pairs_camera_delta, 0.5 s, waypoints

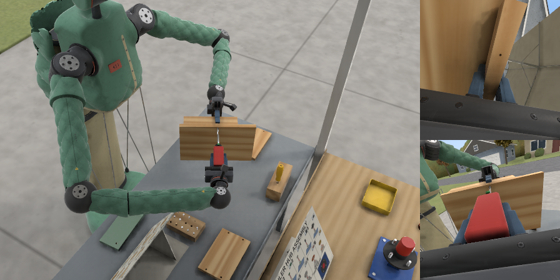R 35 70 1708, 0 -71 71, 100 1 1, 42. L 33 -75 1853, 2 71 -71, 3 -71 -71, 18. Base. Camera 1612, 2 -71 -71

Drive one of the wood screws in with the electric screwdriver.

R: position x=+0 y=-12 z=+12 rotation rx=+0.4 ry=-0.5 rz=-0.2 grip=-10 | L: position x=+0 y=+5 z=-7 rotation rx=-0.5 ry=+0.2 rz=-0.1 grip=-16 | base forward=+0 left=+0 turn_left=+0.0
